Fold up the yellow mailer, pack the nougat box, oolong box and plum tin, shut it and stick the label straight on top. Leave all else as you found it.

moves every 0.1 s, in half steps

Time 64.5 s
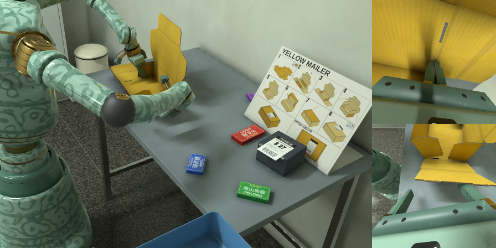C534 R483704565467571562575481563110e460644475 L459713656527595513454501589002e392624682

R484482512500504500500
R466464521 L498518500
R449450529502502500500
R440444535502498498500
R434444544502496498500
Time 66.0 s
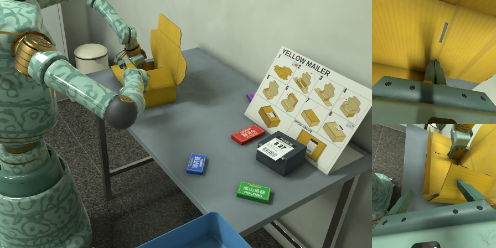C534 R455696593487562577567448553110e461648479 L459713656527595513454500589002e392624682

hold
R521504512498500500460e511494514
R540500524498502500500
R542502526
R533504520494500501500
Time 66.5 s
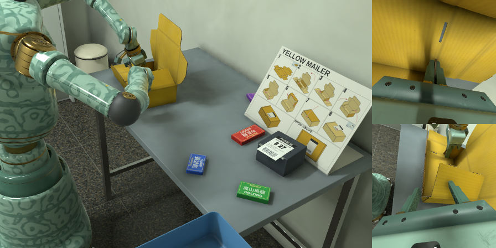C534 R460696596487563577567448553070e464647482 L459713656526596513454500589002e393624682

R518516517482494500500
R503528516469490498500
R500526512475492499500
hold
hold
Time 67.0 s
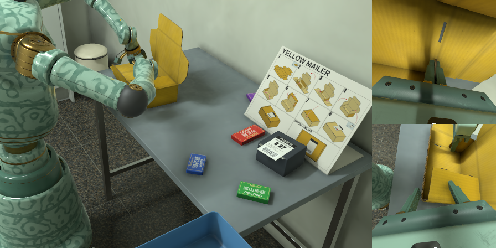C534 R462699598484573566564457563070e468646490 L459713656527595514453500588002e393624682

hold
R500514488486482493500
R497518474478462482500
R501520465477444466500
R513520463482430451500
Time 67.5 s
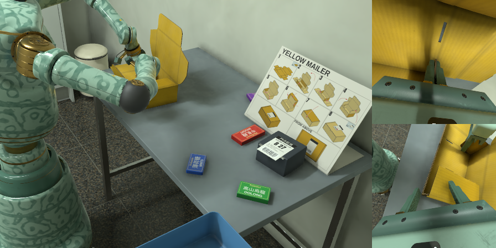C534 R462700596481580557547457577071e469643493 L459713656527595513454500589002e393624682

R533520481488422441500
R546522507489420437500
R556526533480432433500
R559530549470452433500
R554536542463474432500
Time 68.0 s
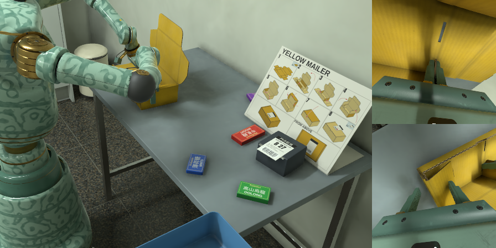C534 R472705598504594535462469587070e473641507 L459713656527595514453500589002e393624682

R548534523461490432500
R541522502466498436500e501484584
R534510489474498442500e497486562
R522504489484500464500
hold
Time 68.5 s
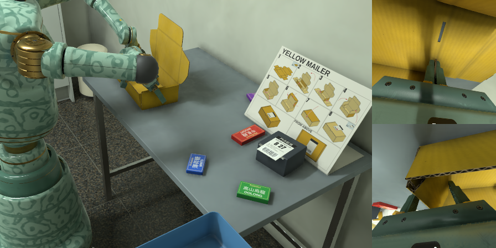C534 R481708600549586514452514587071e473638526 L459713656527595513453501588002e393624682

hold
hold
hold
hold
hold
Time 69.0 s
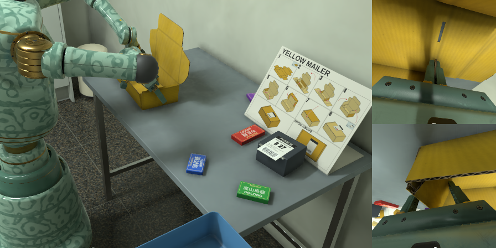C534 R481709600550586513453515587070e473638526 L459713656527595514453501588002e393624682

hold
R504502497498500500460
R504502497498500500460
R505502497498500500460
R504504497498502500490 L496518503498500502500
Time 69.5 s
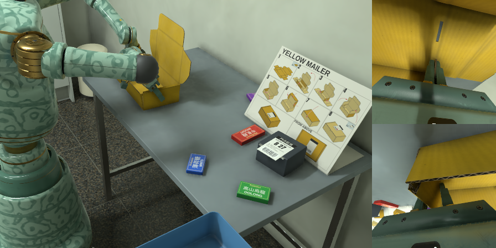C534 R482708599550586514452514587025e473638525 L459713656527596513454501589002e392624682

R502508502496502499490
R502506502496502499490
R500508500494502499490
R500508502493504497490
R500508502493504497490
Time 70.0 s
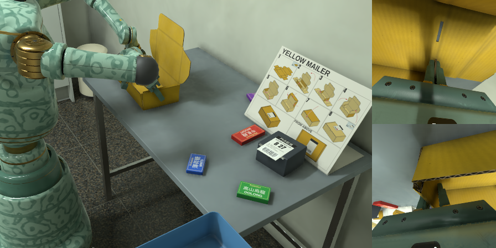C534 R482708599549586515452512587019e473638524 L459713656527595513454501589002e392624682

R501508504493504497491
R499508506493502497492
R499508506493502497493
R499508506493504497493
R499508506491504498494
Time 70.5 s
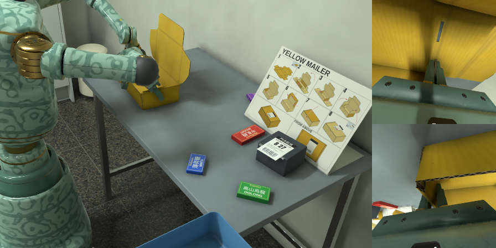C534 R482708599549586516451511587012e473638523 L459713656527596513454501589002e392624683

R499510504491504498494
R502512500491504496511 L497510496
R507512492489504496500 L497496496
R508516490 L497490496
R504516491 L500490500
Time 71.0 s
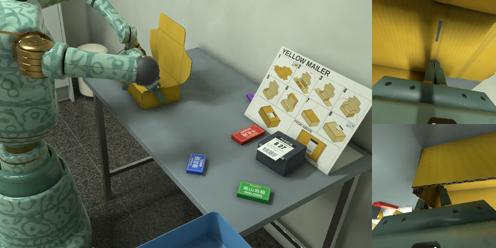C534 R483710599549586514452514587023e473639524 L459713656525596513454500589002e392623683

R500518492 L500494498
R499518496
R498518498
R498522500
R498522500
